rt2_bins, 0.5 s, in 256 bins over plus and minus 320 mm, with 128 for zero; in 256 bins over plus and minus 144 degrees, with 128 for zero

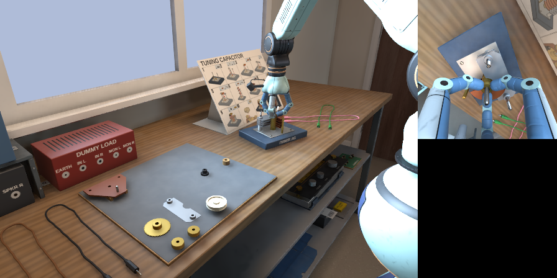R 465 -224 880, -1 0 -100, 35 -94 0, 14, tips 0 -16 132, 12 7 131, -14 7 131. Base. Camera -57 641 1234, 64 -65 -40, -72 -69 -3

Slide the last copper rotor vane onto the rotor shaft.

0 128 128 127 128 128 128 255 128 127 128 130 129 129 127 129 129 128 128 128
